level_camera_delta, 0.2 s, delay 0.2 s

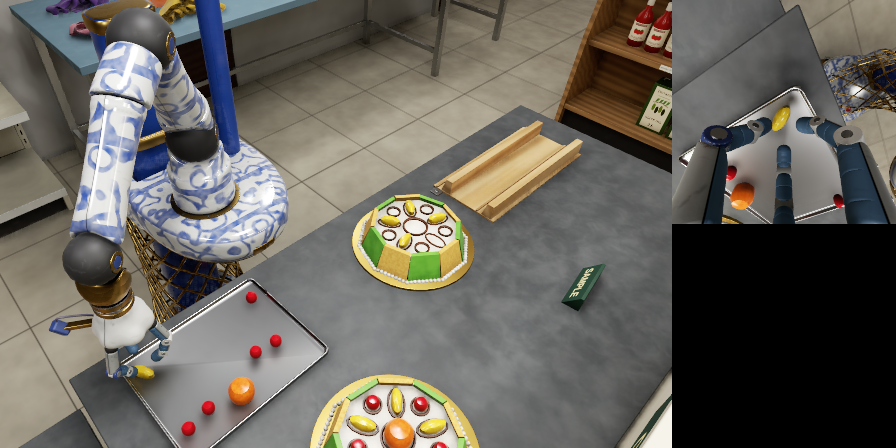R -327 773 482, 0 100 1, 30 -1 95, 33, tips 0 -24 146, 21 12 146, -21 12 146. Base. Camera 1675, 1 69 73, 100 -1 0

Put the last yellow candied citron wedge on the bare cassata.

R499505499499500500500i500500500m500500500 B500500500
